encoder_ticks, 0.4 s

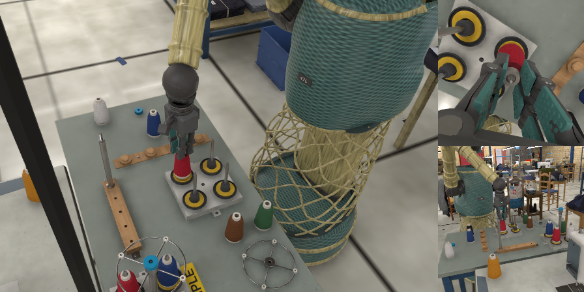R joints 143 3 29 105 -28 -46 41, 690 -1 151, -1 0 -100, 2 -100 0, 18. Torso joints 532. Base. Camera 1147 662 980, -47 -52 -71, -78 62 6
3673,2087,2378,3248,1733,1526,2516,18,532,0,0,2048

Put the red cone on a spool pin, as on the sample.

3667,2084,2374,3250,1731,1536,2517,15,531,0,0,2048
